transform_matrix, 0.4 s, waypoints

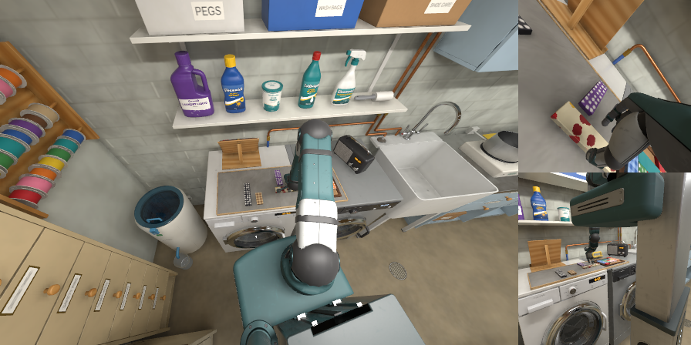R 522 -189 50, -3 -15 -99, 98 -20 0, 29, tips 15 17 124, 15 77 125, 6 43 74. Base. Camera 12 152 958, 58 -17 -79, -28 -96 0
matrix: 0.196 0.980 -0.030 0.522 0.969 -0.198 -0.151 -0.189 -0.154 0.000 -0.988 0.050; gripper: 0.029; thumb: 0.015 0.017 0.124; index: 0.015 0.077 0.125; middle: 0.006 0.043 0.074
base: 0.000 0.000 0.000

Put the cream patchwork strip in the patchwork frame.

matrix: 0.191 0.981 -0.026 0.524 0.970 -0.193 -0.151 -0.187 -0.153 0.003 -0.988 0.027; gripper: 0.028; thumb: 0.015 0.016 0.124; index: 0.015 0.078 0.125; middle: 0.006 0.044 0.074
